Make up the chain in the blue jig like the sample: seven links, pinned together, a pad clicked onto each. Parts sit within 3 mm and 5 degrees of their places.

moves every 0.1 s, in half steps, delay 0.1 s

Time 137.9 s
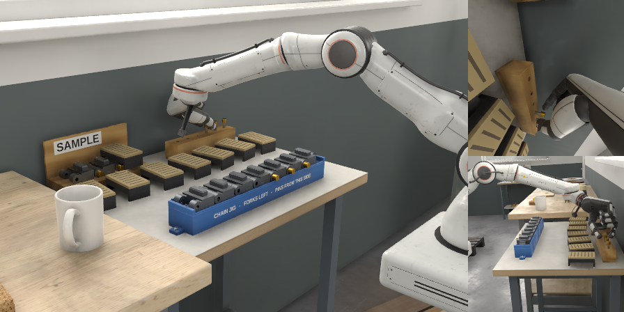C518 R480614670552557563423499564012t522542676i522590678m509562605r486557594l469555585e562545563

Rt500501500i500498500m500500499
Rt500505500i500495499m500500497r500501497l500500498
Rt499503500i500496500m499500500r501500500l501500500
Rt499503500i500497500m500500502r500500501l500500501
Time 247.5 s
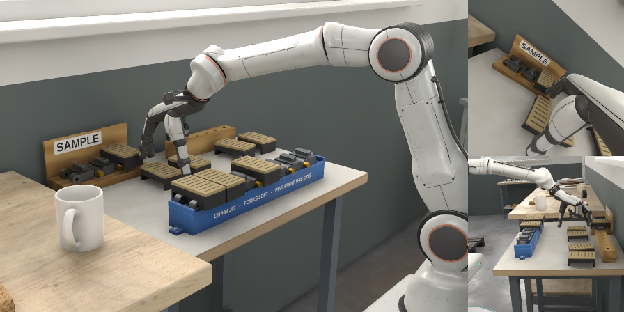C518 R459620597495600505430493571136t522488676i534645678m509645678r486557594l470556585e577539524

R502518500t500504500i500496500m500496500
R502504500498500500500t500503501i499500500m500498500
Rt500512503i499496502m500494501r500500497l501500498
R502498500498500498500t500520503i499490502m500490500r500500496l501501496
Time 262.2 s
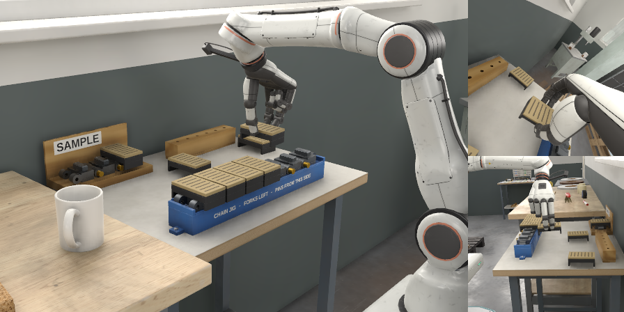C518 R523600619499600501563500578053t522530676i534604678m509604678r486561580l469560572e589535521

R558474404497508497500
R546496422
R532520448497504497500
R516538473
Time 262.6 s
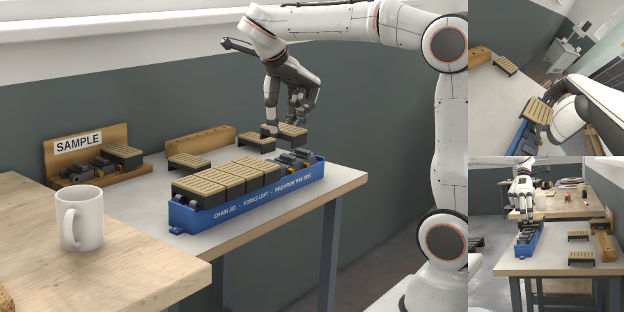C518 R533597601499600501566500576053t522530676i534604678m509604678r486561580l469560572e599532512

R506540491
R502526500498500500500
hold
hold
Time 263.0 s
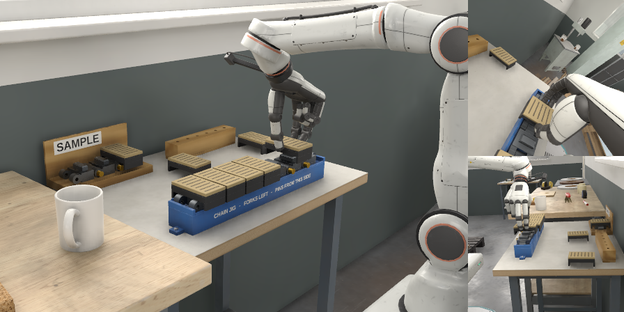C518 R535604598500600500567500575053t522530676i534604678m509604678r486561580l469560572e601532511

hold
R500510500498500500500
R500522502496502499500
R500526502
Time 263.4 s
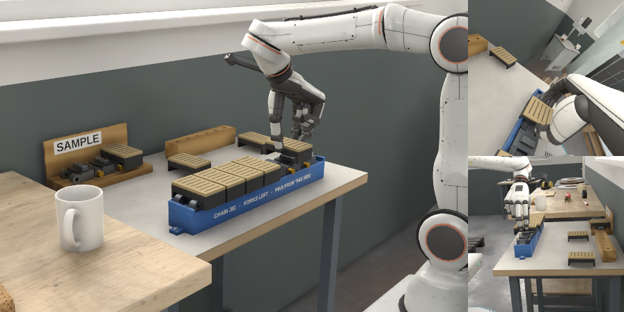C518 R535606598500600499567501575053t522530676i534604678m509604678r486561580l469560572e600532512

R500522500
R502512498
hold
hold
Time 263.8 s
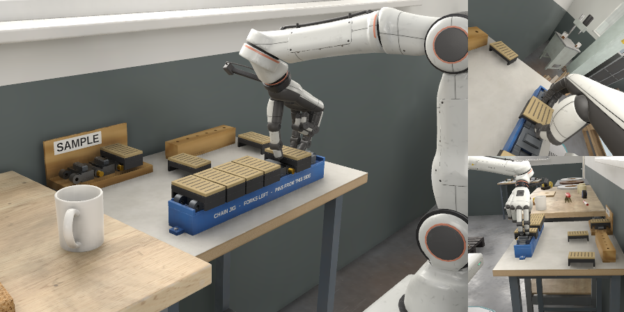C518 R535610598500600498567501574053t522530676i534604678m509604678r486561580l469560572e599532512

Rt502516497i499492499m499492498
Rt500499500i500499500m500499500
Ri500501500m500501500
R500500498t500499500i500502500m500502500
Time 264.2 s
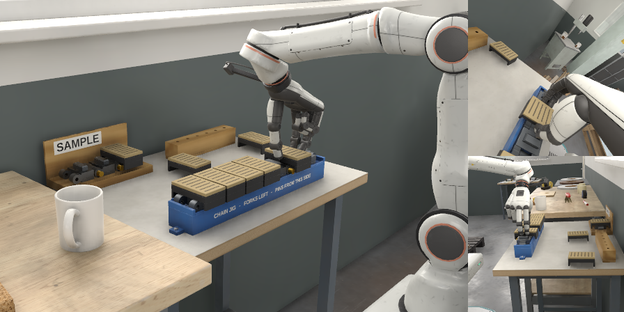C518 R535610598500600498567501574056t522528677i534605678m509605678r486561580l469560572e599532512

Rt500499500i500502500m500502500
Rt500498500i500503500m500502500
Rt500495500i500505500m500505500r500499502l501497503
Ri500503500m500504500r500497509l500498504
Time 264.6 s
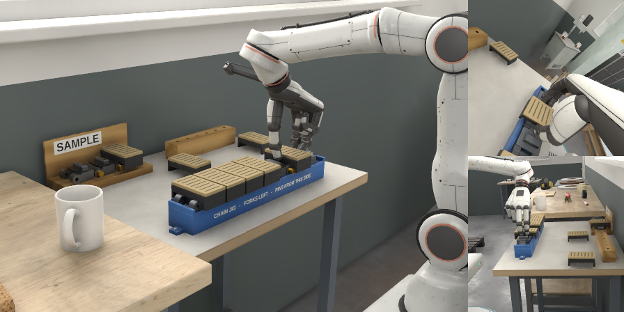C518 R534610598500600498567501574059t522527677i534607678m509607678r486561580l469560572e599532512

Rm500501500r500499507l501497508
Rr500499504l500499505
R502488500m500499500r500500503
R502468500l501500502
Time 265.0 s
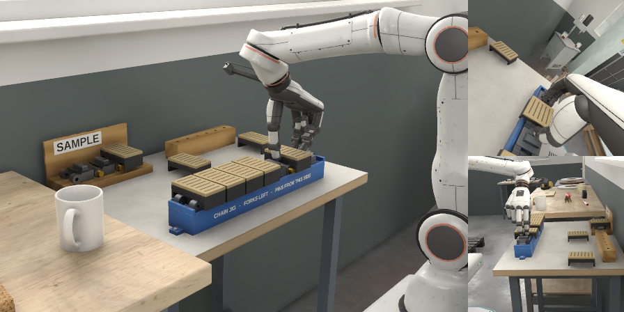C518 R534610598500600498567501574066t522523677i534610678m509610678r486559587l469556580e599532512

R502462500t500506500i500494500m500494500r500499506l501499505
R502476500502498500500t499512500i500488500m500489500
Rt499512500i500487500m500488500
R500498498t500511500i499487500m500488500
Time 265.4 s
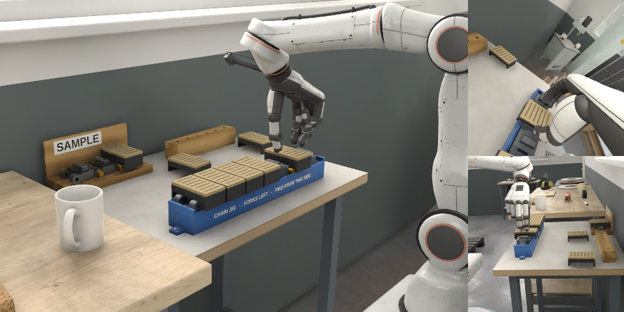C518 R535604598500600499567501574055t522528677i534604678m509604678r486557593l470555584e600532511

Rt500509500i499494500m500495500
Rt500503500i500495500m500495500
R502500500t500504500
Rt500505499i500495499m500496499r500500499l501501499
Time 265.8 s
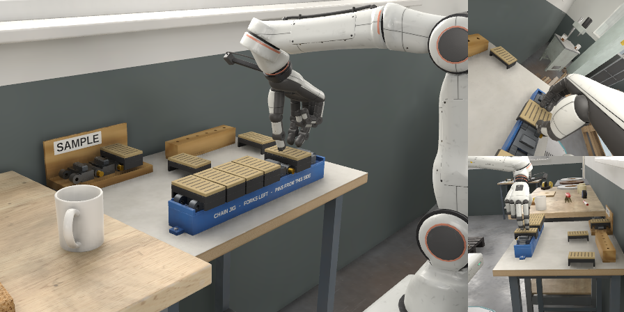C518 R534604598500600499566501575031t521540677i534592678m509593678r486557594l470555585e600532511

R502506500t500502500i500499500m500499500r499500500l501500500
R502516500i500501500r500500501
R502524500r500500501
R500526500
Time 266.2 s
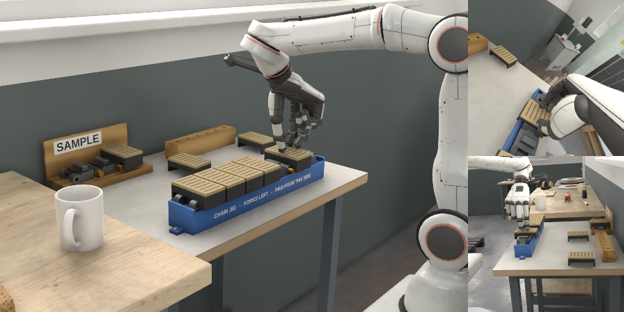C518 R535606598500600499567501575027t521542677i534590678m509591678r486557594l470555585e600532511

R500538498
R500546498498500500500
R502550498
R500550498i501502501m500501501
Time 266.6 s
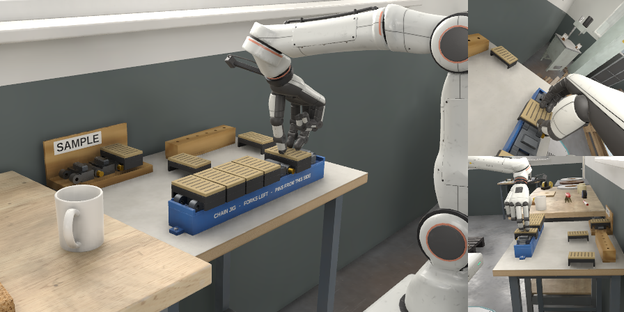C518 R535606598498600500566501575027t520542676i533590677m509591677r486557594l470555585e601532511

Rt502500500
Ri501503501m500502501
Rt502500501
R498538498t502497501i501507501m500506501
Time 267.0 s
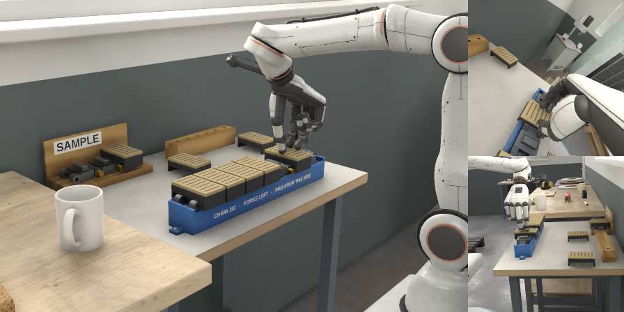C518 R535606598498600500566501575027t520541676i533590677m509590677r486557594l470555585e601532511

R500518498i501508502m500506502
R497496514499492496500t503490502i501513502m500511502
R491472541498476498500t503482501i501520501m500517501
R484466572500460500500t500482500i500522500m500518500
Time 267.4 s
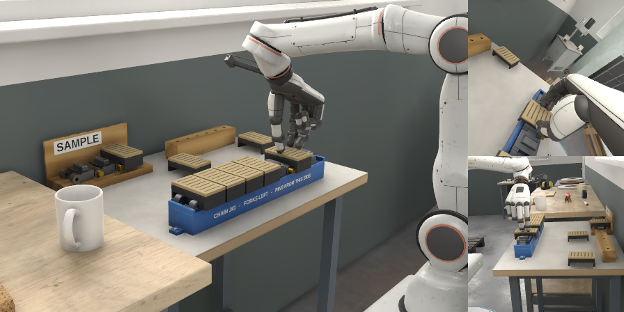C518 R533604602500600499560501580049t523533677i534604679m509603679r486557594l470555585e600532512

R481484594502448500500t499485499m500514499
R479504604502440500500t498486499i499510499m500512499
R476510607502438502500t499485500i500510500m500513500
R476510607503438505500t499484500i500513500m500514500
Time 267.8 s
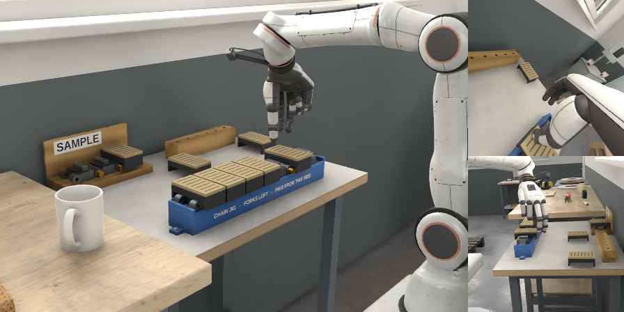C518 R529603621501600497527502596083t522515676i534619678m509619678r486557594l470555585e598533515

R476510607503438505500t500489500m500510500
R479510604505442505500
R480510600505444505500
R483506595505448505500
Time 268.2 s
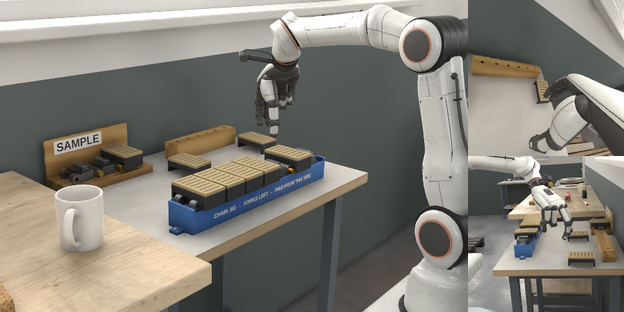C518 R524606644501600497481503598108t521502677i534631678m509631678r486557594l470555585e593535527

R483506595505448505500
R483508593505450505500
R482514588503452505500
R484520580503456505500
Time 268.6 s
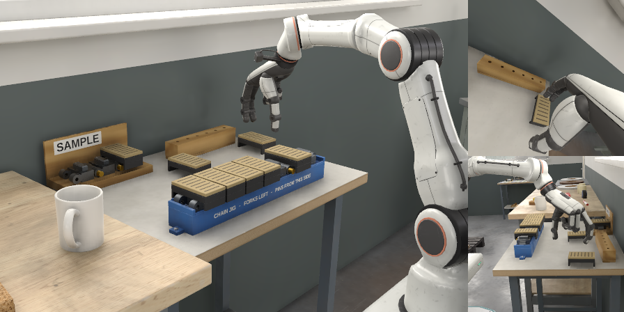C518 R520608664501600498444502583108t521502677i534631678m509631678r486557594l470555585e588543545

R490528553503470505500
R495532521
R497522503503496503500
hold
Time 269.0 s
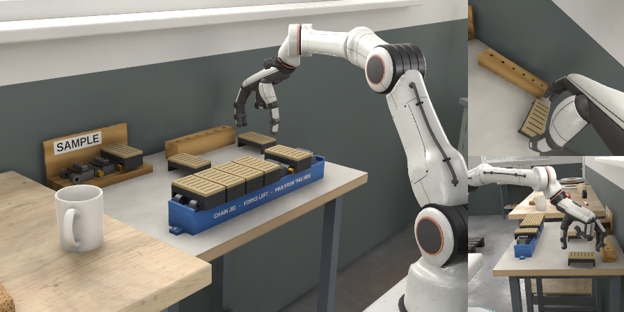C518 R518615674500600499430501571108t521502677i534631678m509631678r486557594l470555585e585552559

hold
hold
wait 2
R500500498
hold
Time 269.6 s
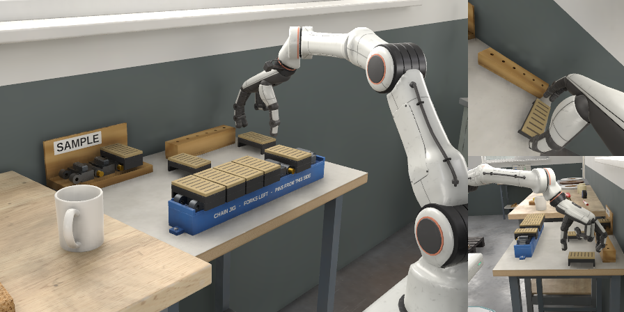C518 R518616674500600500430500571108t521502677i534631678m509631678r486557594l470555585e585552559

hold
hold
R501512496
R503528497
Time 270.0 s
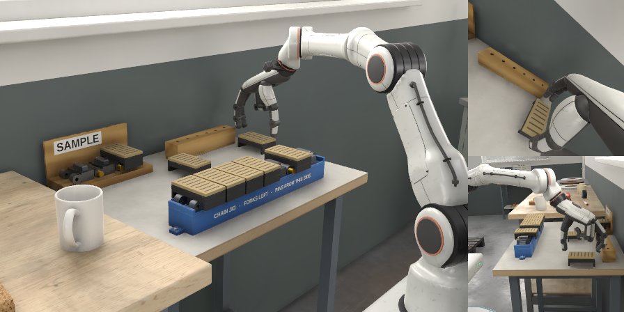C518 R518617674500600500430500571108t521502677i534631678m509631678r486557594l470555585e585552559

R502536498500502500500
R500530498
R500516498
hold
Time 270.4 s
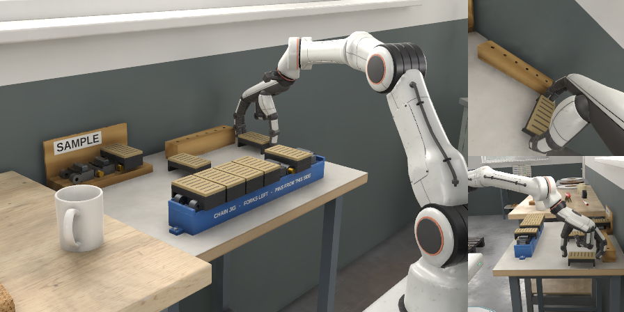C518 R518623673500600500430500572108t521502677i534631678m509631678r486557594l470555585e585552559

hold
Rt500504500i500498500m500497500
Rt500506500i500496500m500495500
Rt500506500m500495500
Rt500505500i500496500m500495500
